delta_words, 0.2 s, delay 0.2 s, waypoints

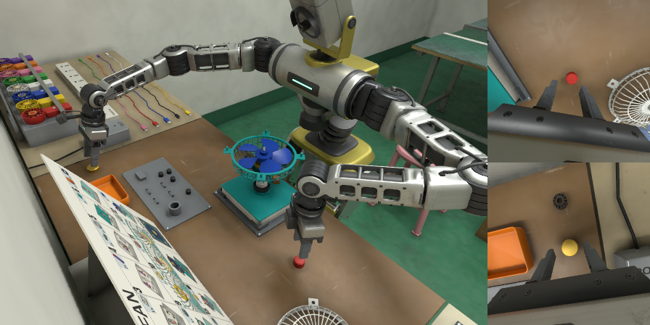R -476 671 869, -23 96 -18, -62 0 78, 54. L 150 651 519, 0 100 1, 12 1 -99, 43. Base. Camera 718, 1 62 79, 100 -2 0

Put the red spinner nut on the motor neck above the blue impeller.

R right 1 ccw 1 L right 2 down 16 near 7 tipnear 1 ccw 1 B500500500
